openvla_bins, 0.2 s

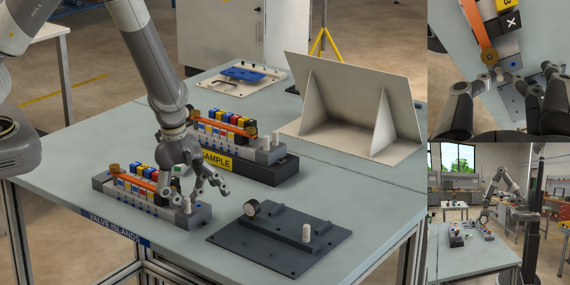R -69 136 1761, 13 88 46, 87 -32 37, 10, tips 0 -15 175, 30 95 176, 0 17 177, -30 94 176. Base. Camera 938, -2 -91 -42

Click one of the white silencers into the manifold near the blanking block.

128 127 128 128 128 128 16 128 113 134 128 128 128 128 151 138 128 128 128 128 128 128
